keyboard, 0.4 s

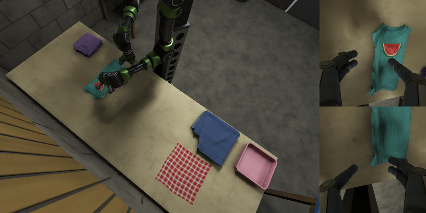R -159 972 669, -22 98 5, -79 -20 58, 66, tips 0 -42 146, 12 41 147, -12 41 147. L -285 973 495, -22 97 6, -75 -21 63, 66, tips 0 42 146, 12 -41 147, -12 -41 147. Base. Camera 1113, 8 93 35, 100 -8 0

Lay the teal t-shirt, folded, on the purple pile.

R> a41 f10 w18 k2 q14 l1 z3 L> d5 f8 w14 k3 e13 j2 z3
